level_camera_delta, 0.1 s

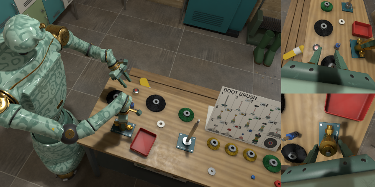R -29 1122 600, 0 100 2, 0 2 -100, 64. L -17 1064 828, 57 77 -29, -46 0 -89, 42. Base. Camera 1994, 5 82 58, 100 -6 0

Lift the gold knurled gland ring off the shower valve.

R499499500500552500500 L500500500 B500500500
